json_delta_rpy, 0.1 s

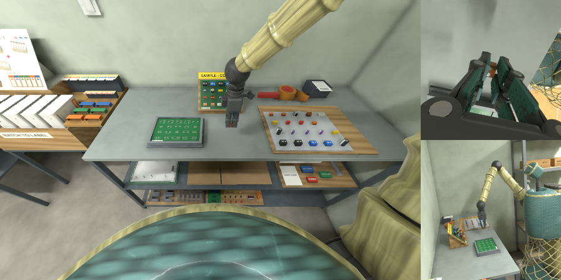R 614 -137 101, -1 -2 -100, -100 8 1, 13. Base. Camera 128 -6 554, 65 -5 -76, -7 -100 0

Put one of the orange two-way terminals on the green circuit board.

{"arm": {"position": {"x": -1.5, "y": 23.6, "z": 0.1}, "grip": 0.00}}
